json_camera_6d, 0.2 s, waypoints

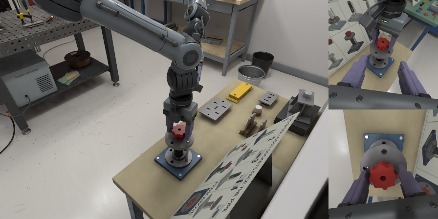R 50 73 739, 1 77 64, 86 32 -39, 58. L 80 -97 790, -17 94 -29, -98 -12 17, 62. Base. Camera 689, -1 -77 -64
{"right": {"position": [0.050, 0.073, 0.739], "rotation": [0.508, -0.553, 0.661, 0.861, 0.321, -0.394], "gripper": 0.058}, "left": {"position": [0.080, -0.097, 0.790], "rotation": [-0.126, -0.314, -0.941, -0.977, -0.124, 0.172], "gripper": 0.062}, "base": [0.000, 0.000, 0.000]}

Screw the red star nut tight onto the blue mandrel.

{"right": {"position": [0.049, 0.072, 0.738], "rotation": [0.472, -0.565, 0.676, 0.881, 0.298, -0.366], "gripper": 0.018}, "left": {"position": [0.080, -0.097, 0.790], "rotation": [-0.126, -0.314, -0.941, -0.977, -0.124, 0.172], "gripper": 0.062}, "base": [0.000, 0.000, 0.000]}
